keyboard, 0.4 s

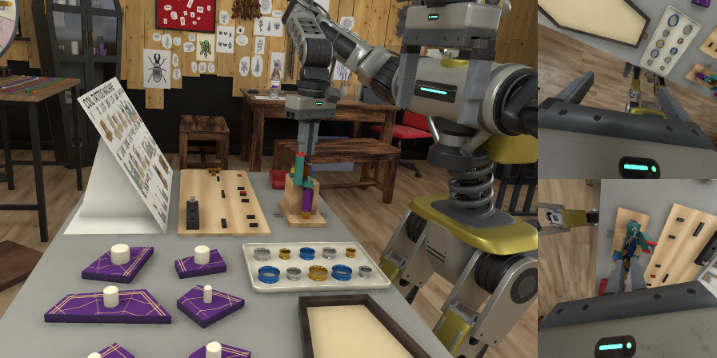R 101 225 954, 0 100 0, -80 0 -59, 12. L 217 64 565, 0 100 0, -35 0 94, 110. Base. Camera 383, 2 30 95, 100 -7 0

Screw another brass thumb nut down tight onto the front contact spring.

R> r2 q3 z15
